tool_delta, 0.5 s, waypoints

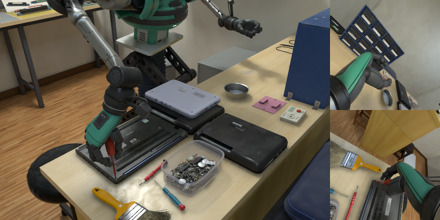R -149 497 595, 13 97 19, -81 21 -54, 10, tips 15 32 124, 24 58 125, 6 56 125, -10 44 56, -22 42 50. L 365 377 1314, -19 2 -98, -98 3 20, 42, tips 15 -18 124, 23 -75 126, 6 -75 125, -10 -40 66, -21 -39 60. Base. Camera 584, -1 51 86, 100 2 0

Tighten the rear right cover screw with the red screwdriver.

R500499503505511552491t502517495i498490497m499495498r500500500l500500500 L500500501500500500501t500500500i500500500m500500500r500500500l500500500 B500500500
